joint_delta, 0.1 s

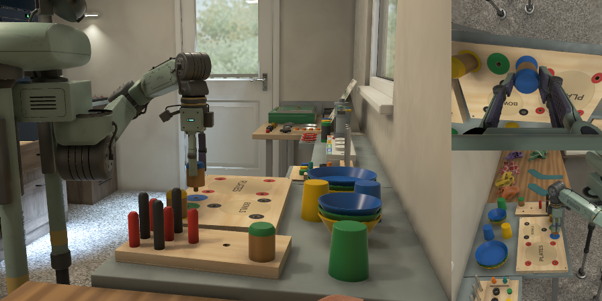R joints -86 104 54 137 -127 -102 -49, 479 57 103, 0 0 -100, 18 98 0, 44. Torso joints 526. Base. Camera 501 -1107 351, 5 98 -18, 100 -5 -1

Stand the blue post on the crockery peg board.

R500498503503503502499491
